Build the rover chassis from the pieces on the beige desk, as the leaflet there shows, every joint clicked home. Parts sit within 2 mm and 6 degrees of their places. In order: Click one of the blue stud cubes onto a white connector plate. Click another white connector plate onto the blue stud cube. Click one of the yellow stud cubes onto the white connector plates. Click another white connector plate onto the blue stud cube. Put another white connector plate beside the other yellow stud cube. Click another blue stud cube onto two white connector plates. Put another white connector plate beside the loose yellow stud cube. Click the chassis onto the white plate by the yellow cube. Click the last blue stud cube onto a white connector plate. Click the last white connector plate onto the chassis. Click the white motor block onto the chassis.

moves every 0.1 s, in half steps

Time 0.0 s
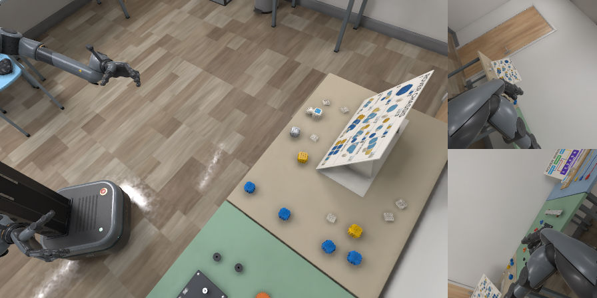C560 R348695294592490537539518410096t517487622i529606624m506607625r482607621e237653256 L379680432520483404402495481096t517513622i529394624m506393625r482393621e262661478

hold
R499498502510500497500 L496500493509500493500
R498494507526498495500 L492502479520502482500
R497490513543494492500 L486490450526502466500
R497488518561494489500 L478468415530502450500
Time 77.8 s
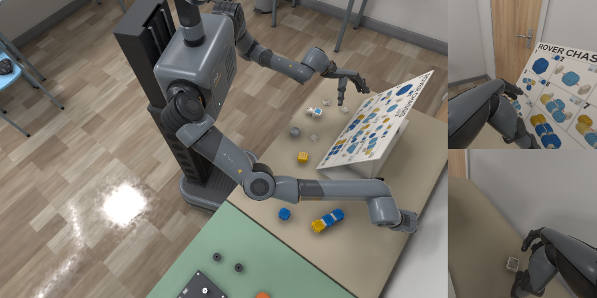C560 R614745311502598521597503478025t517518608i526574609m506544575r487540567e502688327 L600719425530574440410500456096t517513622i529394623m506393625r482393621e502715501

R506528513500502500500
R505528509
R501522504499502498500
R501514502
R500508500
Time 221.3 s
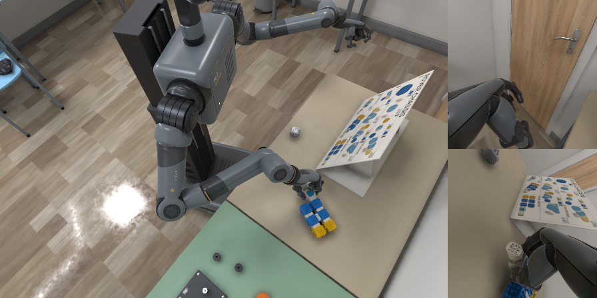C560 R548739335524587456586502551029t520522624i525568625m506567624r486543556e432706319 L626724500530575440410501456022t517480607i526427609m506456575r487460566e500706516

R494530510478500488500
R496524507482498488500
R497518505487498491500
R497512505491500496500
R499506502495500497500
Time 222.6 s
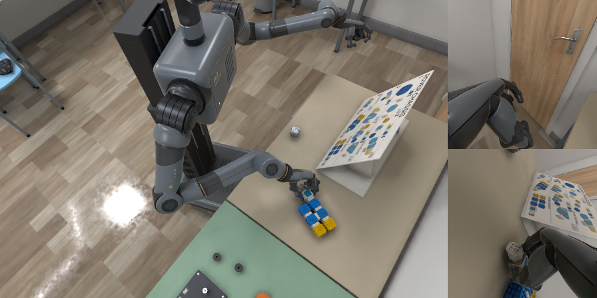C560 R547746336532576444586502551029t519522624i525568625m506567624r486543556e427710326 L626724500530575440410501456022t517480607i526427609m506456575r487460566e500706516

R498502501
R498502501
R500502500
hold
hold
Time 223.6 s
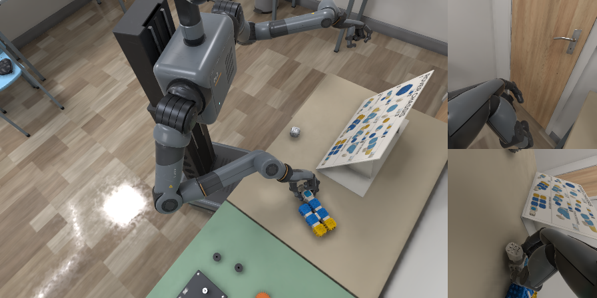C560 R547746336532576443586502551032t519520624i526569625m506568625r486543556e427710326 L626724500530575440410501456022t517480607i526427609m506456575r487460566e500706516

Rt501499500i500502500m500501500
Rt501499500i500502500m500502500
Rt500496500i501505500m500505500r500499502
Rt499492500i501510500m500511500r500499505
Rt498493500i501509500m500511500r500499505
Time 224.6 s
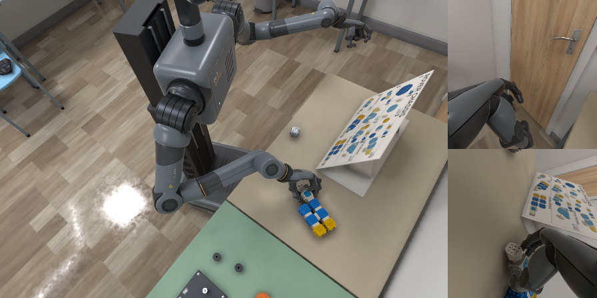C560 R547746336532576443586502551053t517511624i527581625m506581625r487540566e427710326 L626724500530575440410501456022t517480607i526427609m506456575r487460566e500706516

hold
hold
hold
hold
hold
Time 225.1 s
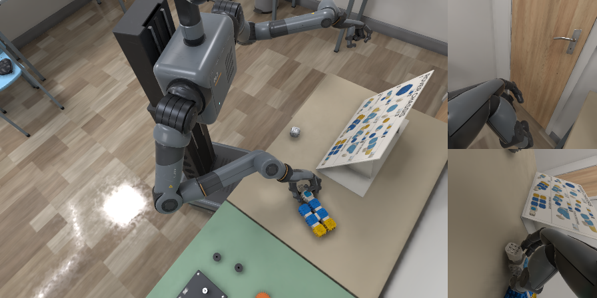C560 R547746336532576443586502551053t517512624i527581625m506581625r487540566e427710326 L626724500530575440410501456022t517480607i526427609m506456575r487460566e500706516

R493482510
R483462519502502501500
R466452503510508506500
R449450475519518509500
R444462449533528514500
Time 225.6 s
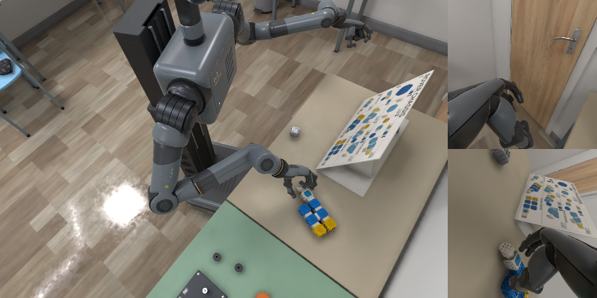C560 R540737336525581448589502546053t517512624i527581625m506582625r487540566e423707324 L626724501530575440410501456022t517480607i526427609m506456575r487460566e500706516

R446474432542536517500
R449480431548540516500
R452484434549542513500e475496513
R455486438548540509500
R456486440549540505500
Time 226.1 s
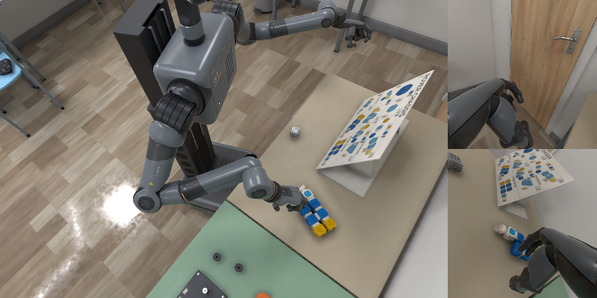C560 R525732320501599484599501512053t517512624i527581625m506582625r487540566e415704326 L626724500530575440410501456022t517480607i526427609m506456575r487460566e500706516

R456488440550540500500
R456488440549540497500
R452488439548540495500
R450490439549540490500
R447490438548540486500
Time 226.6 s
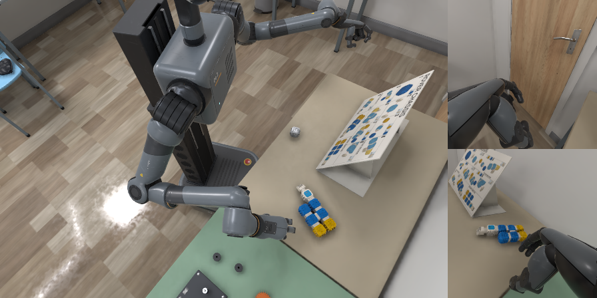C560 R513728305508595530597500474053t517512624i527581625m506582625r487540566e409706334 L626724500530575440410501456022t517480607i526427609m506456575r487460566e500706516

R444492435545538483500
R444490435540534480500
R445492439534530482500e500512529
R455494452523522487500
R472494468512514492500
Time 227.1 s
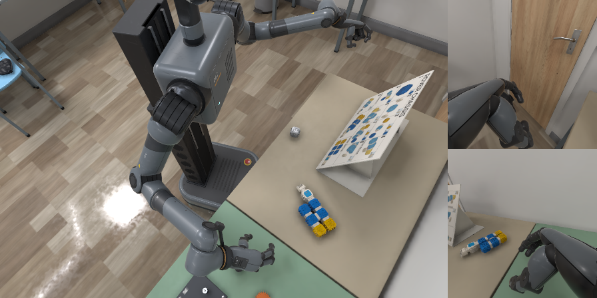C560 R500725289535576555585500447053t517512624i527581625m506582625r487540566e407708343 L626724500530575440410501456022t517480607i526427609m506456575r487460566e501706516

R485496483505506496500
hold
hold
hold
hold
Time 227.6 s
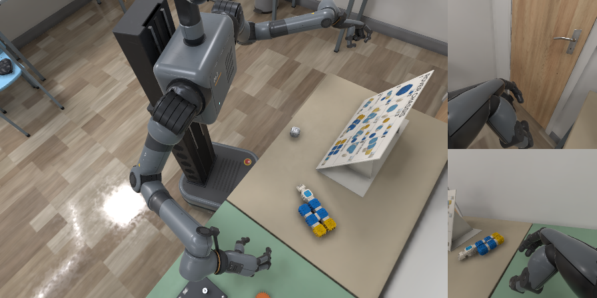C560 R498724287537574556583500444053t517512624i527581625m506582625r487540566e407708343 L626724500530575440410501456022t517480607i526427609m506456575r487460566e500706516

hold
hold
hold
hold
hold
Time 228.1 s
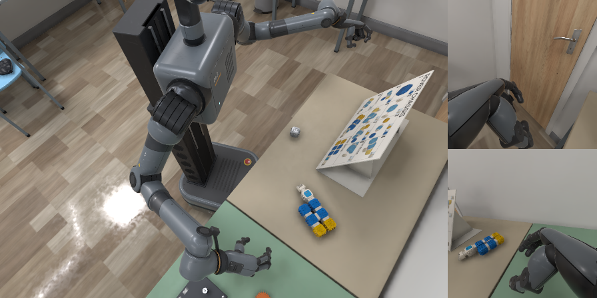C560 R498724287537574556583500444053t517512624i527581625m506582625r487540566e407708343 L626724500530575440410501456022t517480607i526427609m506456575r487460566e500706516

done
